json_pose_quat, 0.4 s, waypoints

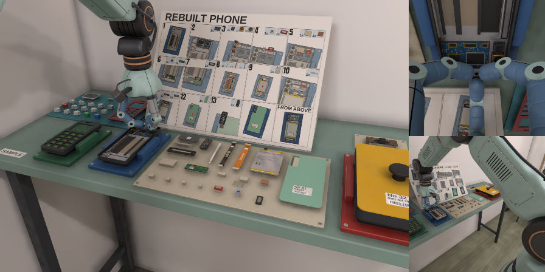R 561 99 26, 1 0 -100, 43 90 1, 8, tips 0 -13 133, 10 6 133, -10 6 132. Camera -39 -345 397, 79 38 -48, 42 -91 -2
{"arm": {"position": [0.561, 0.099, 0.026], "rotation": [0.004, 0.223, 0.975, 0.002], "gripper": 0.008, "thumb": [0.000, -0.013, 0.133], "index": [0.010, 0.006, 0.133], "middle": [-0.010, 0.006, 0.132]}}

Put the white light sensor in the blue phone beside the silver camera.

{"arm": {"position": [0.561, 0.099, 0.028], "rotation": [0.000, 0.226, 0.974, 0.004], "gripper": 0.013, "thumb": [0.000, -0.016, 0.132], "index": [0.013, 0.007, 0.133], "middle": [-0.013, 0.007, 0.133]}}
